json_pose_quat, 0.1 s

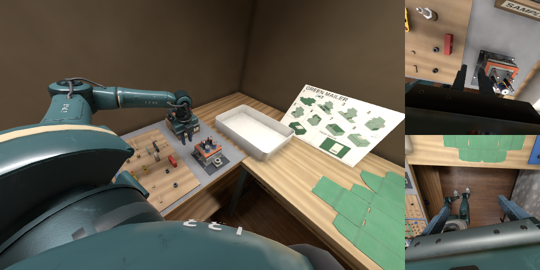R 367 -310 493, 0 0 -100, 0 -100 0, 110. L 409 392 134, 0 0 -100, 97 -26 0, 26. Base. Head 38 42. Camera 95 52 582, 58 46 -67, 62 -79 0
{"right": {"position": [0.367, -0.310, 0.493], "rotation": [0.000, 1.000, -0.001, 0.000], "gripper": 0.110}, "left": {"position": [0.409, 0.392, 0.134], "rotation": [0.001, 0.794, 0.607, 0.001], "gripper": 0.026}, "base": [0.000, 0.000, 0.000], "head": [0.664, 0.734]}

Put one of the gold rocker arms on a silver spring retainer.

{"left": {"position": [0.363, 0.415, 0.117], "rotation": [0.000, 0.794, 0.608, 0.000]}, "head": [0.662, 0.733]}
